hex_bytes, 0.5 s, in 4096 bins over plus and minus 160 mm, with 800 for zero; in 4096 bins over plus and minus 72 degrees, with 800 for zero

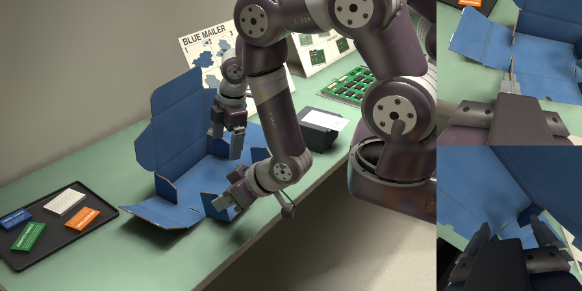R 22 627 1026, -8 99 7, -43 -10 90, 89. L 7 641 803, -58 72 38, 54 0 84, 2. Base. Camera 701, 0 52 85, 100 0 0

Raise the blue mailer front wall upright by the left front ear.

8018048038008008000B59127EE86B8015CB7F9FF1800800800
